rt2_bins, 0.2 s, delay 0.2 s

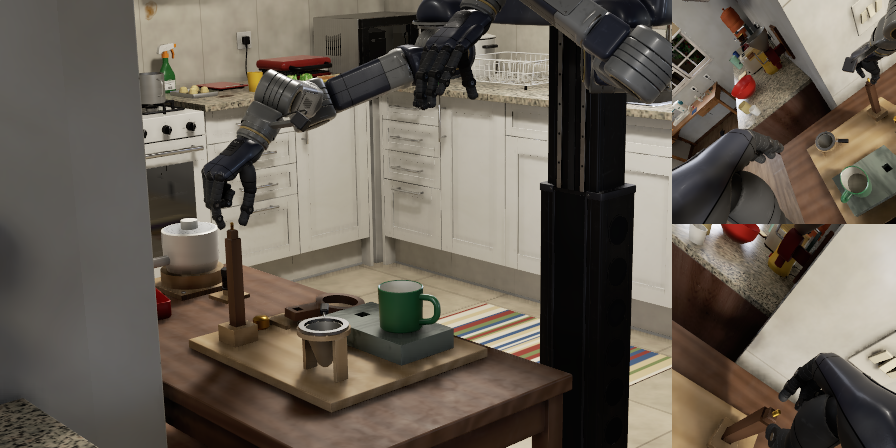R 681 -123 1086, 5 0 -100, 100 0 5, 16, tips 15 25 124, 16 68 125, 6 43 74, -10 40 66, -22 39 60. L 438 154 1292, 0 0 -100, -100 0 0, 96, tips 15 12 123, 21 -106 124, 4 -106 125, -13 -107 122, -28 -104 102. Base. Camera 1707 1436 1525, -61 -76 -24, -77 63 -3

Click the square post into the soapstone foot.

0 128 128 124 128 128 128 224 128 128 128 128 128 128 128 128 128 128 128 128 128 128 128 128 128 128 128 128 128 0 128 128 128 128 128 128 128 128 128 128 128 128 128 128 128 128 128 128
